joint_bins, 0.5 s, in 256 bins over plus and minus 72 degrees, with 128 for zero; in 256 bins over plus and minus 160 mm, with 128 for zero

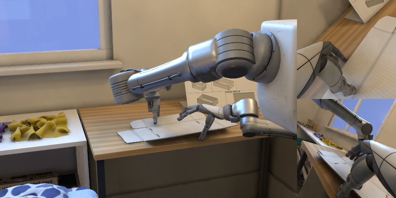R joints 25 18 -65 108 -15 -34 56, 510 165 812, 30 55 -78, 59 53 61, 98, tips 9 -6 134, 25 108 136, 6 108 135, -11 109 131. L joints 53 47 -61 85 59 -51 29, 750 229 782, -10 -4 -99, -92 37 8, 52, tips 11 -4 134, 16 -98 136, 7 -47 80, -11 -43 71. Torso joints 674. Base. Camera -709 713 1305, 92 -28 -27, -29 -96 -1

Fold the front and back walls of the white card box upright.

132 128 130 123 132 133 128 242 128 128 128 128 128 128 128 128 128 128 128 128 121 132 133 136 131 134 130 128 128 128 128 128 128 128 128 128 128 128 128 128 128 128 128 128
